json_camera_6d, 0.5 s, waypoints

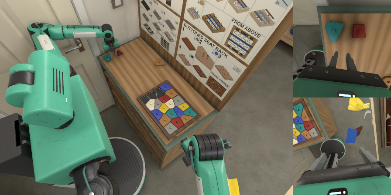R 169 243 627, 2 51 86, 44 77 -47, 110. L -246 -315 1212, 2 49 87, 91 -37 19, 27. Base. Camera 965, -2 -51 -86
{"right": {"position": [0.169, 0.243, 0.627], "rotation": [0.897, -0.388, 0.211, 0.441, 0.765, -0.468], "gripper": 0.110}, "left": {"position": [-0.246, -0.315, 1.212], "rotation": [-0.411, -0.789, 0.456, 0.911, -0.366, 0.189], "gripper": 0.027}, "base": [0.000, 0.000, 0.000]}

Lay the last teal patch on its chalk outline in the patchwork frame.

{"right": {"position": [0.169, 0.243, 0.627], "rotation": [0.897, -0.388, 0.211, 0.441, 0.766, -0.468], "gripper": 0.110}, "left": {"position": [-0.313, -0.336, 1.265], "rotation": [-0.625, -0.660, 0.417, 0.780, -0.545, 0.307], "gripper": 0.027}, "base": [0.000, 0.000, 0.000]}
